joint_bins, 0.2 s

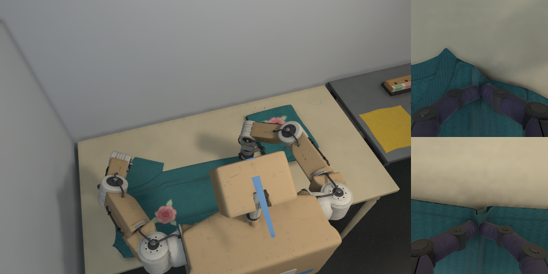R joints 87 6 -123 58 -59 13 -33, 467 -182 33, 0 0 -100, -100 0 0, 0, tips 0 -9 144, 0 7 143. L joints 82 27 -117 47 -68 1 -66, 476 442 33, 0 26 -96, 100 -1 0, 0, tips 0 9 144, 0 -6 143. Torso joints 535. Base. Camera -306 209 1409, 59 -15 -80, -28 -96 -3

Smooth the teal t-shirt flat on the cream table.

137 139 136 155 121 119 138 0 128 128 128 128 128 128 138 142 134 157 118 118 138 0 128 128 128 128 128 128 128 128 128 128
